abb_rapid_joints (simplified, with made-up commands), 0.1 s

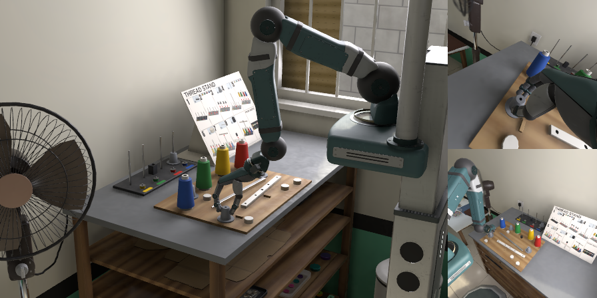R joints -20 57 133 -51 29, 442 169 44, 2 31 -95, 100 -5 0, 25, tips 15 27 124, 24 67 125, 7 67 125. Torso joints 737. Base. Camera -328 1674 846, 43 -84 -34, -89 -46 0
MoveAbsJ [-19.8,57.4,132.6,-50.8,28.7], v10, fine, tool0;
g_MoveTo 24.6;
Set_thumb [15.3,27.3,124.5];
Set_index [23.7,66.8,125.2];
Set_middle [6.8,67.0,125.0];
Set_torso [737.2];
Set_base [0.0,0.0,0.0];

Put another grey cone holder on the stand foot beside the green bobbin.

MoveAbsJ [-19.9,57.4,132.6,-50.8,28.8], v10, fine, tool0;
g_MoveTo 18.0;
Set_thumb [15.8,33.7,122.5];
Set_index [23.2,63.1,124.3];
Set_middle [6.3,63.4,124.0];
Set_base [0.1,0.0,0.0];
